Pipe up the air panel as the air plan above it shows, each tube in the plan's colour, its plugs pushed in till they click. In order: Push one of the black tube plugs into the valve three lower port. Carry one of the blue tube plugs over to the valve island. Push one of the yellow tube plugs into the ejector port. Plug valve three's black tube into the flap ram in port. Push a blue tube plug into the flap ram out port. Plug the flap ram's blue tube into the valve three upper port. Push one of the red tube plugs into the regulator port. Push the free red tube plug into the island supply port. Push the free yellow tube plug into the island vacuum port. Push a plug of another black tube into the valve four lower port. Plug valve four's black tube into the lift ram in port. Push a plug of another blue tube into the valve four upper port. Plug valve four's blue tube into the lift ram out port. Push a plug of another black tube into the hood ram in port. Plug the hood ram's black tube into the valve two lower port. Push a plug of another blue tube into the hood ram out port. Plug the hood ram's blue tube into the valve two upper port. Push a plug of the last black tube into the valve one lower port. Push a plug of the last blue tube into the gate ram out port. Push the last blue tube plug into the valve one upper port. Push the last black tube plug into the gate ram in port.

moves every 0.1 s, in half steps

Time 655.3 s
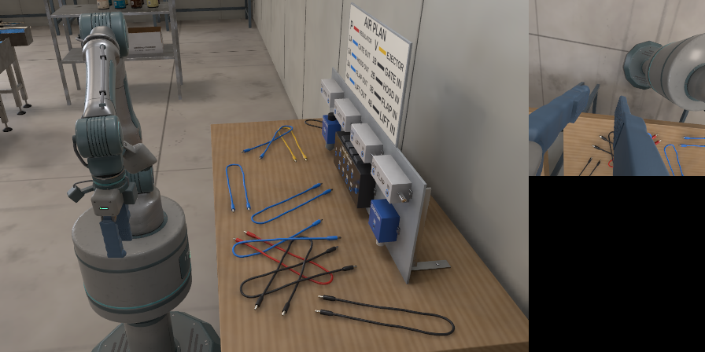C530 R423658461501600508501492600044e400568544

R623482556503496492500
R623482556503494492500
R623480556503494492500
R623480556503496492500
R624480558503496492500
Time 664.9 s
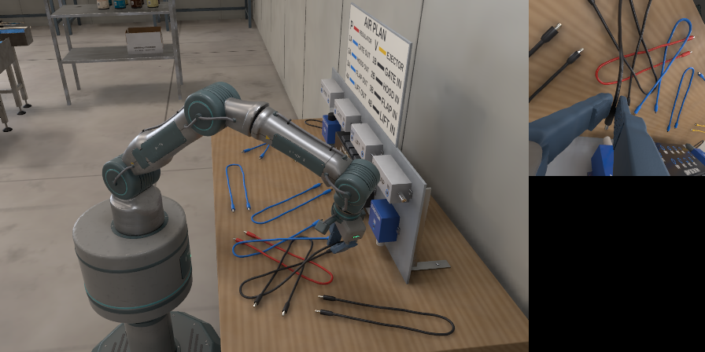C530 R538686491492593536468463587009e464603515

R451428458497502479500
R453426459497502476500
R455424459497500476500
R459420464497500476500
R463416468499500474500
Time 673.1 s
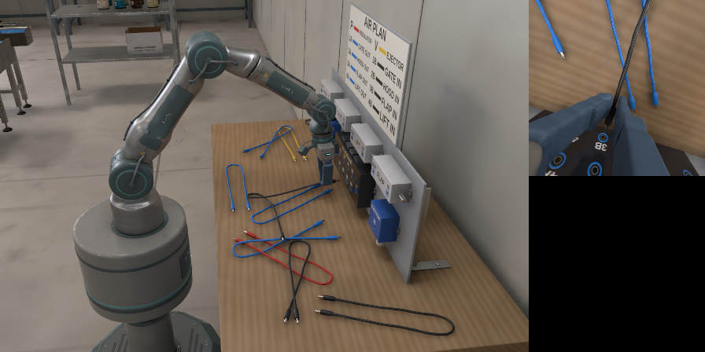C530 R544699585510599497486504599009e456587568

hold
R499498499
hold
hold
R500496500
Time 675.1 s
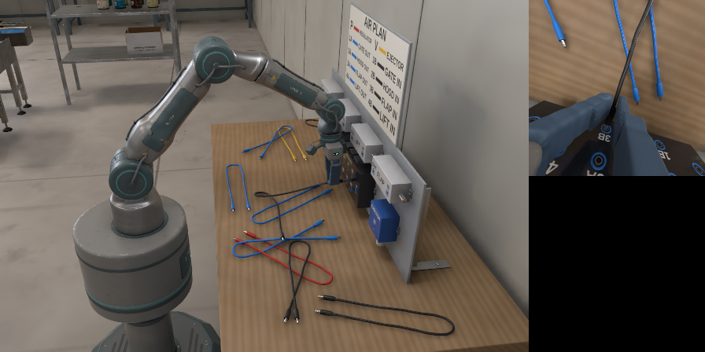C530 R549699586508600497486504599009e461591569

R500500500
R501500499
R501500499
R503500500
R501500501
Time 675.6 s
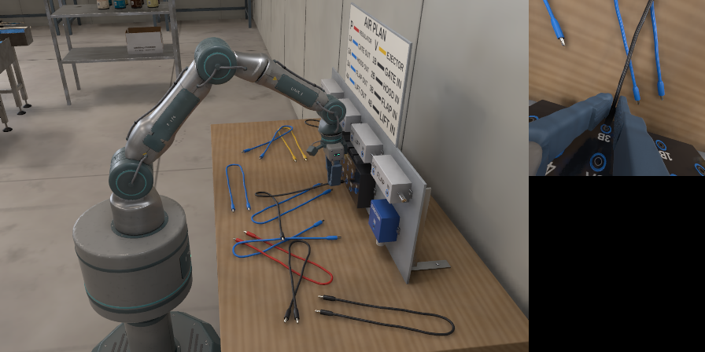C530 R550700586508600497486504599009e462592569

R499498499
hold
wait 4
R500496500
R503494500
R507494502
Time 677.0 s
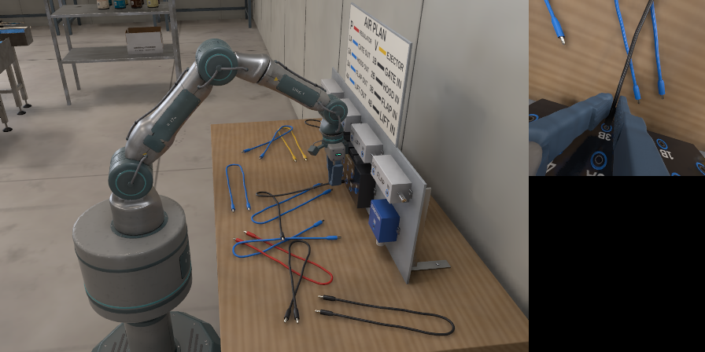C530 R551700586508600497486504599009e463593569

hold
hold
R507494502
R508494500
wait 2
R503496500500500500510
R497496500500500500508
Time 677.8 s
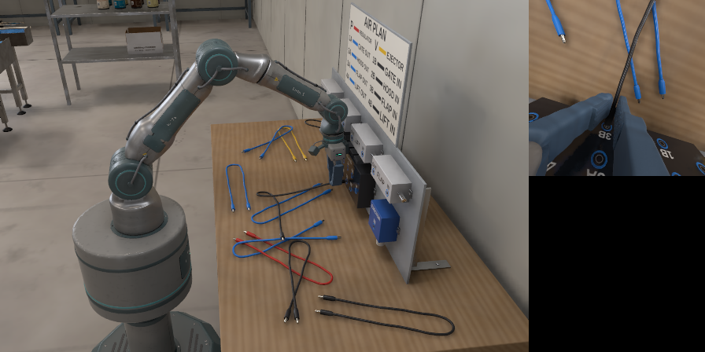C530 R551700586508600497485504599009e463593569

hold
R496498498502502496500
R496506498502502482500
R494514497503502470500
R494516497503502479500
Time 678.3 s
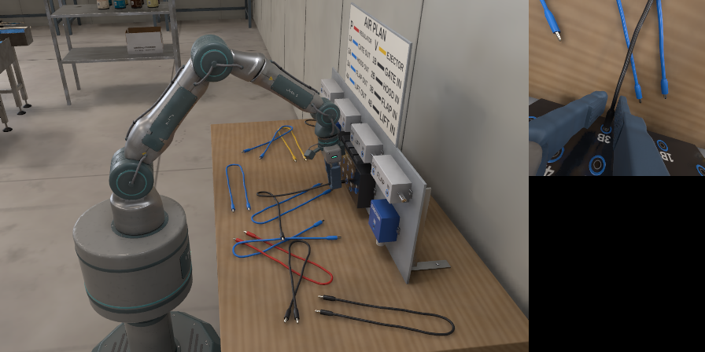C530 R551702586520598498487504599017e459589568

R496514498500502492483
R499510499
hold
hold
hold
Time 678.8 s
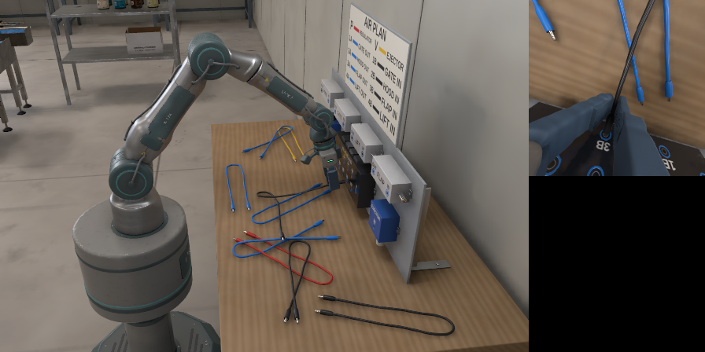C530 R551704585524597498488505599008e458588568

R501498501
R506498500
R511498501
R517498501
R522498504
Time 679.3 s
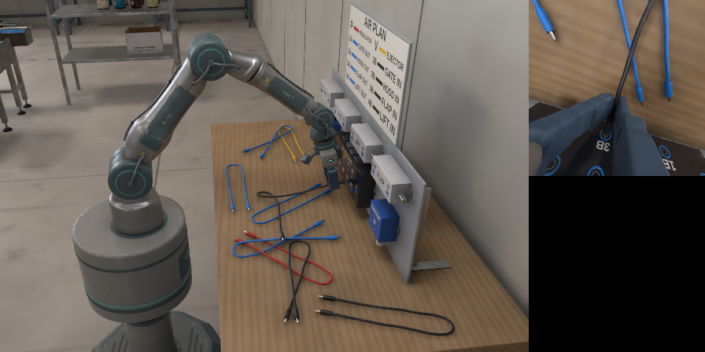C530 R551704585523597498488505599007e459589568

R528498504
R534498505
R539498505
hold
hold
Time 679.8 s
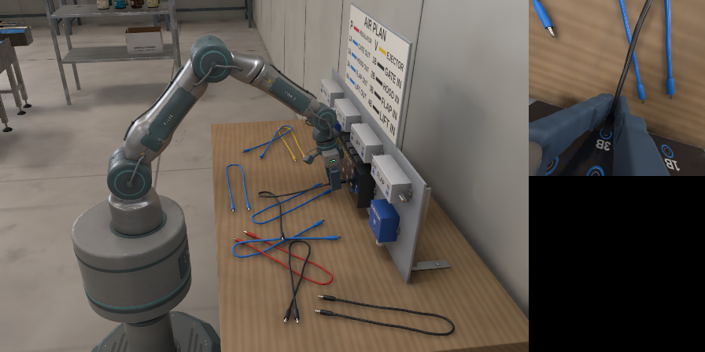C530 R552704586522598498489505599006e461591569

hold
R530494503
R532494503
R535494503
R538494503
hold
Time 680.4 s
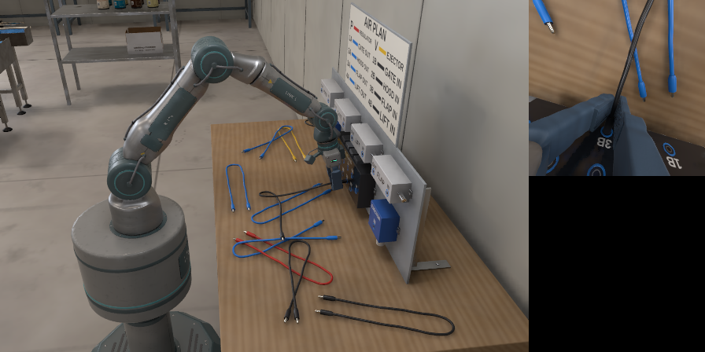C530 R554704586522597498488505599006e462591569

hold
R515494502501500499514
R504494502
R500494500500500500500
R494494500
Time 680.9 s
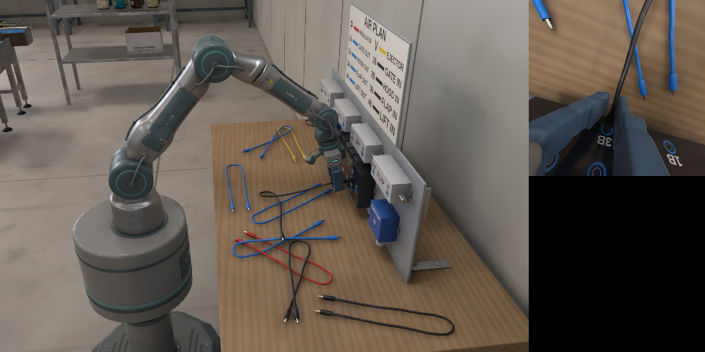C530 R554704586523597499488504599021e461590569

R478492496
R461482495
R452450495
R445420493500500500524
R427406490
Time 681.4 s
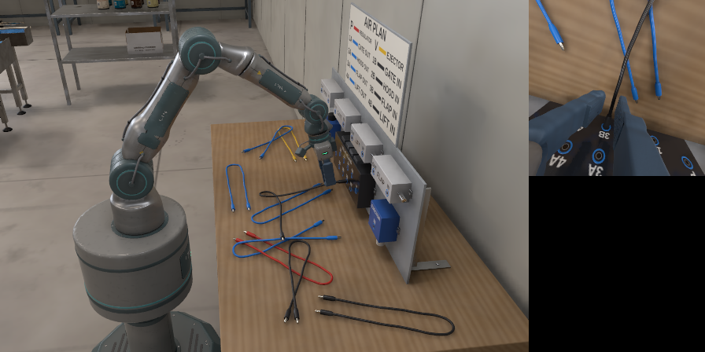C530 R545695585524597499488504599020e450583567

R409406488
R399408483
R398412473
R414420446501500504500
R439430417505500506500
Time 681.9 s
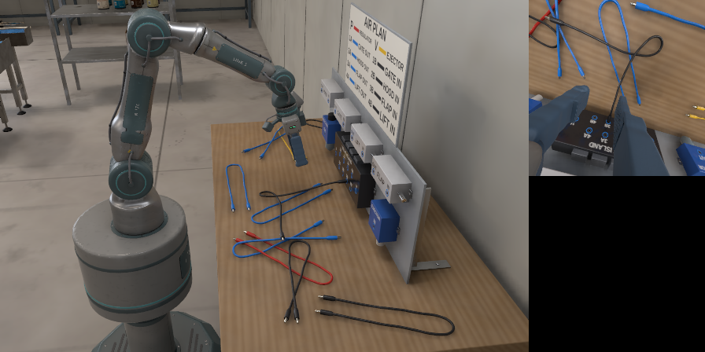C530 R520671578524597499488503599044e420570559

R480450391514500512500
R516470378522500518500
R543492375526498520500
R556506380526498520500
R560524387526498520500
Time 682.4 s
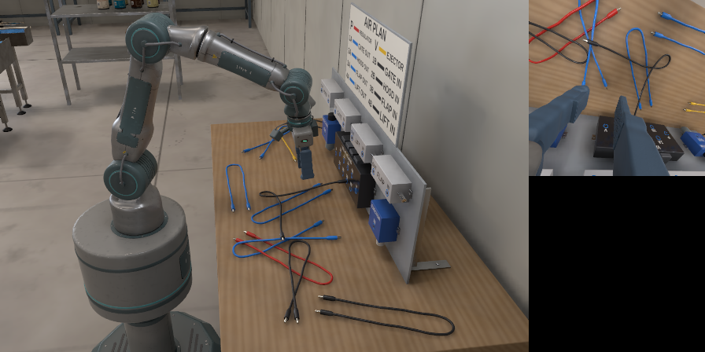C530 R525665548510598519488482598044e430573549

R561544400526496517500
R556576431525496515500
R549602464519496512500
R539608489510498508500
R527598500503500503500
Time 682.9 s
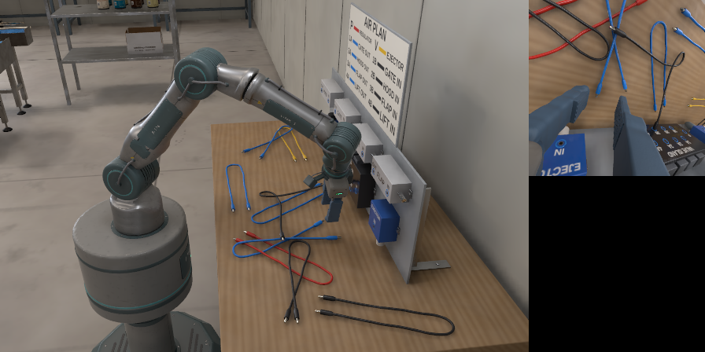C530 R540686532495592539489461591044e459590534

R515582505
R511568503
R506546503
R501528501
R499514501
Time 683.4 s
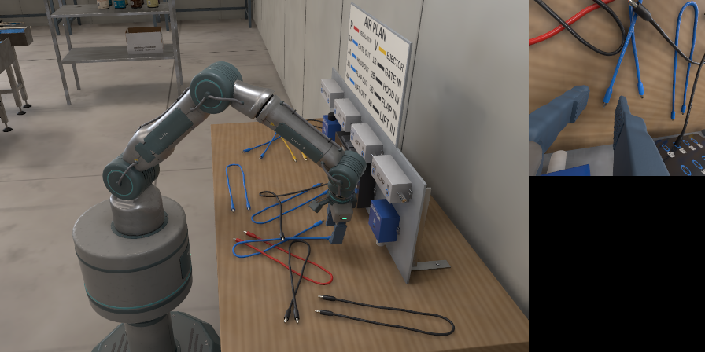C530 R543703532495592539489461591044e466597532

hold
hold
hold
R497498503
R497500503500500500467
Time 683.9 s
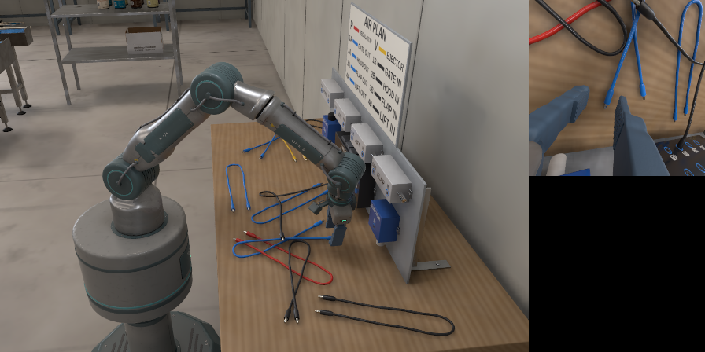C530 R543704532495592539489461591044e466598532

R491508508501502499500
R485516511501506499500
R485520511499506499500
R490522509500504500500
R495520507500502500500
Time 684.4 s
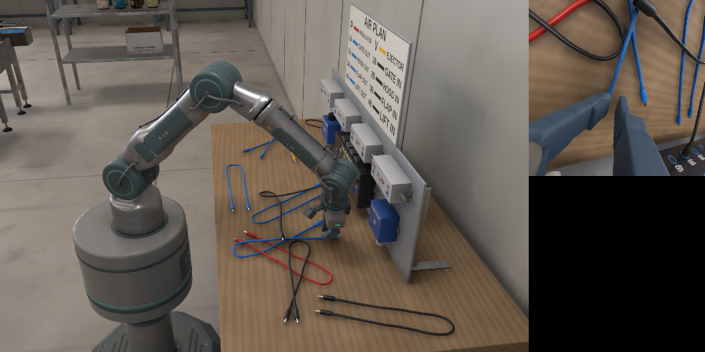C530 R540709534497592540492460591011e466597532

R499518501
R499514501
R497512503
R497506503
hold
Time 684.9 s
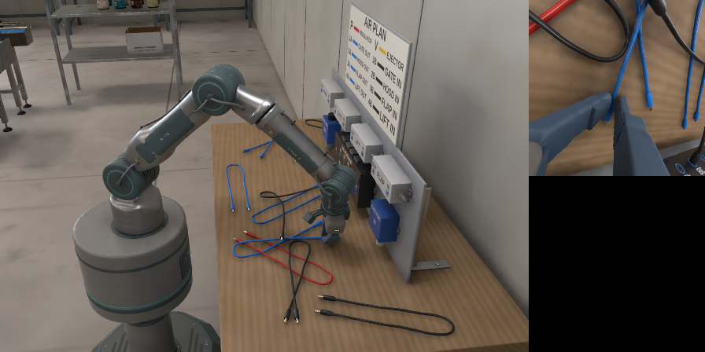C530 R540713534497592539492461592011e467598532

hold
hold
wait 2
R500498503
hold
hold
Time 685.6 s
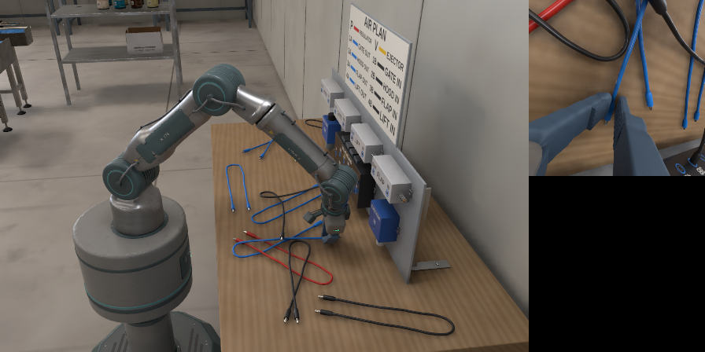C530 R540713534497592539492461592011e467599532

hold
R497498503
R497502500499502501500
R497506500
R497510500
R499510501
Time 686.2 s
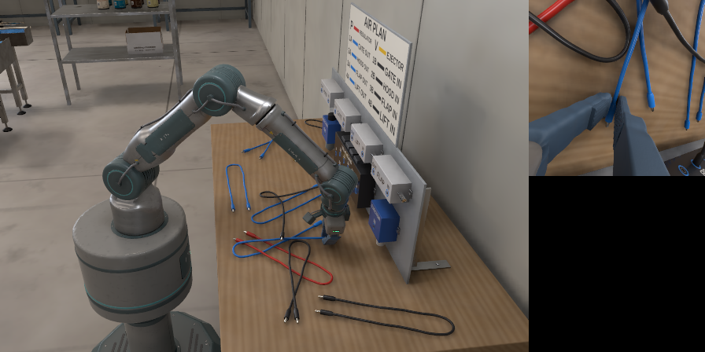C530 R540714534497592539493461592011e468599532

hold
R499510501500500500495
hold
hold
hold
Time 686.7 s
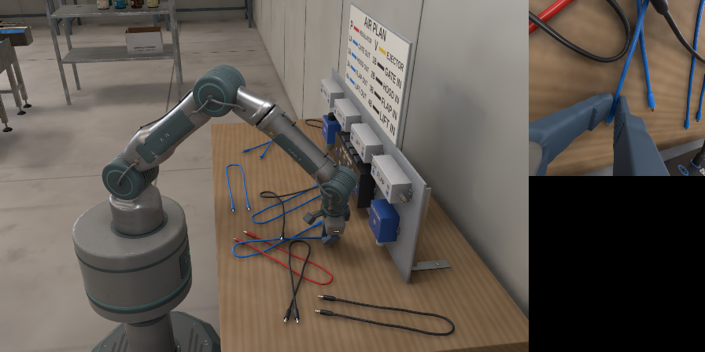C530 R540714534497592539493461592009e468599532

R497508503
hold
R497504503
R499492501
R499480501
R497466503
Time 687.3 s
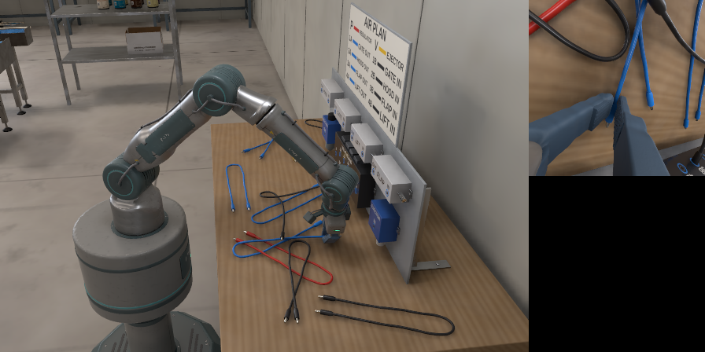C530 R541712534497592539493461592008e467599532

R496464501
R497472503
R499482501
hold
hold
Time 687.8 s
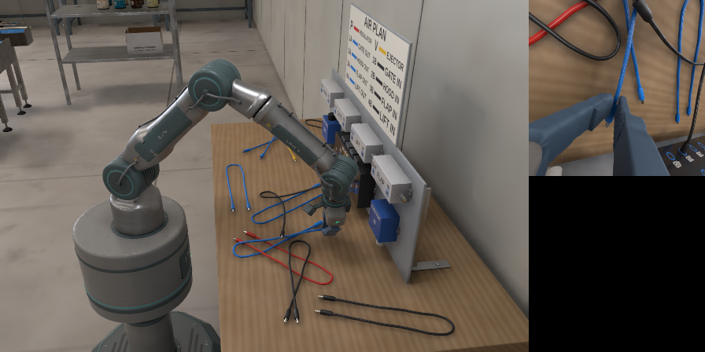C530 R540707534497592539493461592008e465596533

hold
R497480500
R496462498
R491442487
R486432472
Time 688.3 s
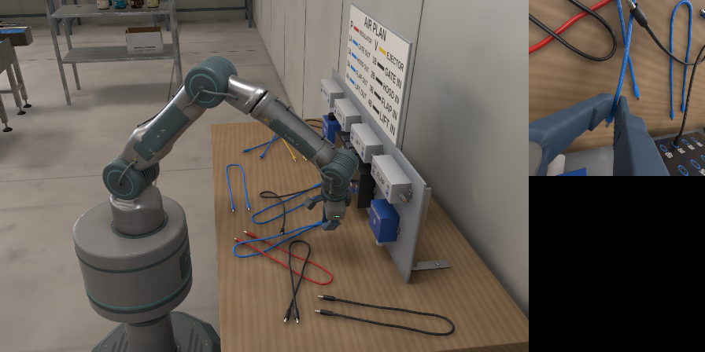C530 R539700533497592539493461592008e462593533

R478430455496498501500
R472436445493496501500
R470432449492496500500
R471426456490496498500
R472420466489496499500
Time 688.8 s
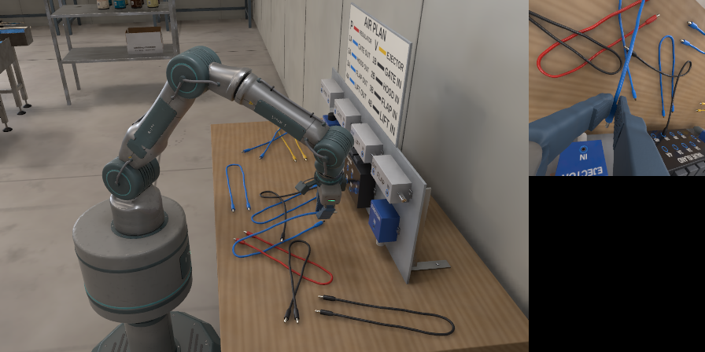C530 R533681520497594533490467594008e452586532

R476418473490496501500
R480416481490496501500
R479420486492498500500
R482430492494498500500
R486444494
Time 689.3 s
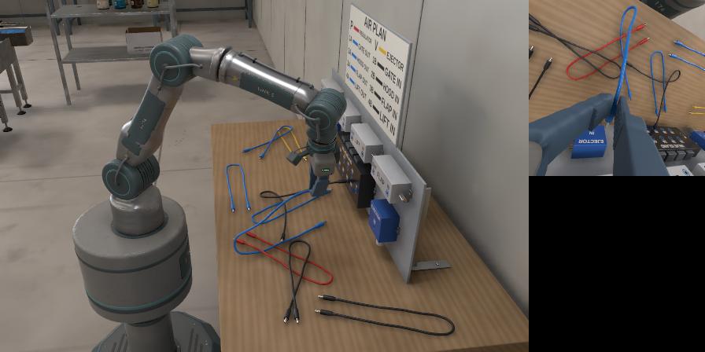C530 R528660514497597526488474596008e444581535

R492460497
R493472498
R496484501
hold
hold
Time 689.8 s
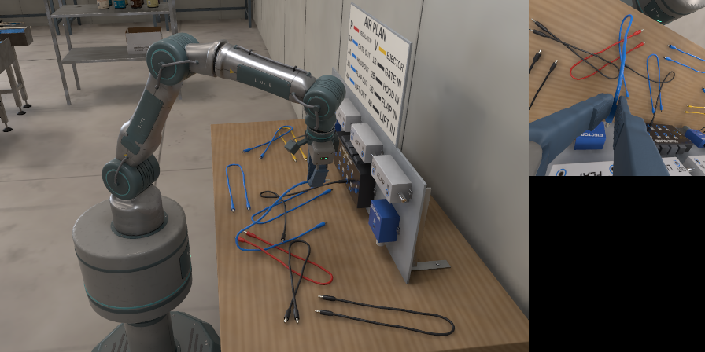C530 R527654513497597525488474596008e442580535

hold
R497478503
R494458503
R485434508
R478420514
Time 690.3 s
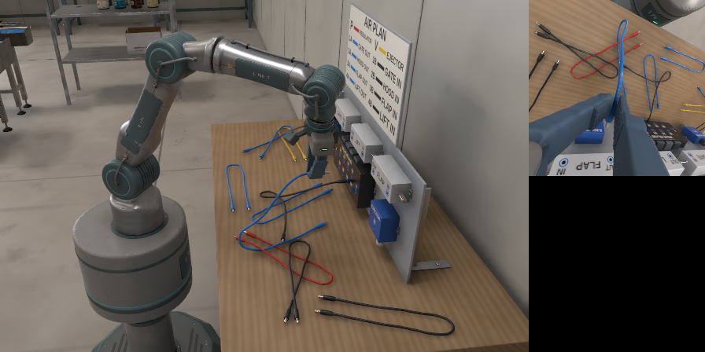C530 R526647514496597526488474596008e441579535

R469414522499498496500
R463416528499496493500
R461420538499496490500
R462424548499496487500
R464428556499494487500
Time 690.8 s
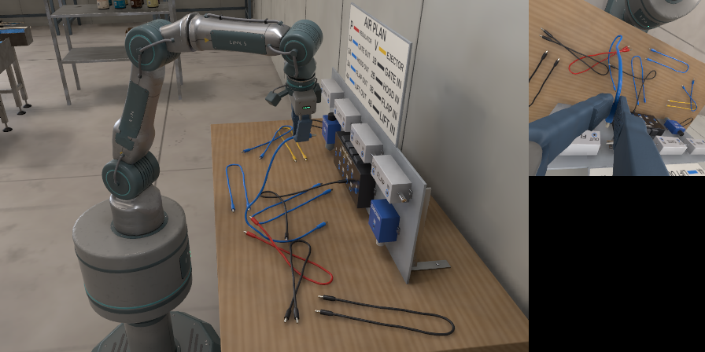C530 R517625522504597525483476596008e427573542

R467430559499494487500
R471432564499494487500
R471434566499494487500
R471436569501494489500
R472436568502494487500
